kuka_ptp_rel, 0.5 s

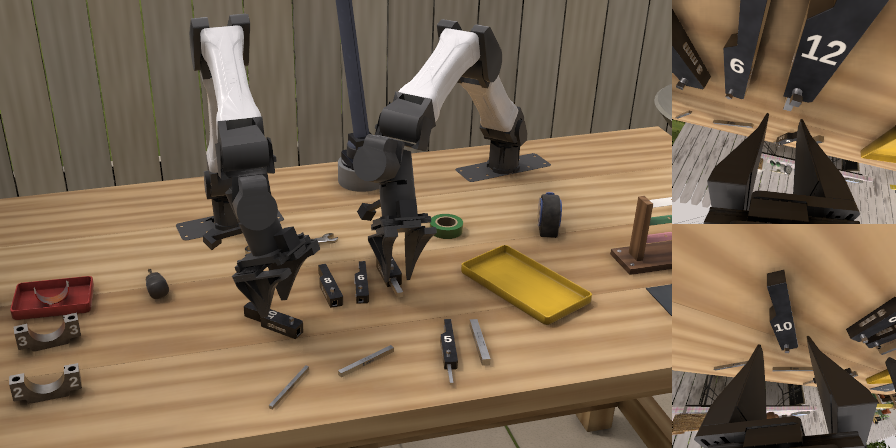R joints -8 10 111 41 73 -42, 412 -327 47, 33 25 -91, -60 80 0, 51. L joints 53 43 67 43 111 42, 406 -110 41, 55 -13 -83, 13 99 -7, 34. Camera 1518 -643 840, -81 31 -50, 37 93 -2

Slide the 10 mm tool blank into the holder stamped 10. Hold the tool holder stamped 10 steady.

R: PTP_REL {A1 0.00, A2 1.79, A3 4.12, A4 -5.46, A5 0.58, A6 0.03}
L: PTP_REL {A1 -0.18, A2 0.14, A3 3.88, A4 -3.67, A5 0.00, A6 0.00}
